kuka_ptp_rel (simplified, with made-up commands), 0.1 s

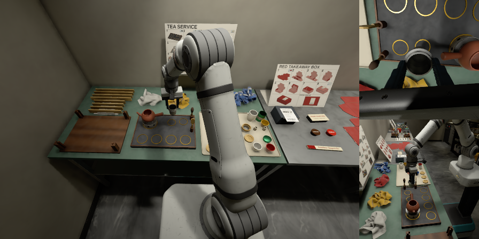R joints -21 38 95 0 48 11, 592 207 197, -1 0 -100, -17 99 0, 47. Torso joints 581. Base. Camera 0 152 806, 63 1 -78, 2 -100 0

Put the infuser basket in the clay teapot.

PTP_REL {A1 -1.97, A2 0.97, A3 -2.54, A4 0.01, A5 1.57, A6 1.97}
GRIP(38.9)
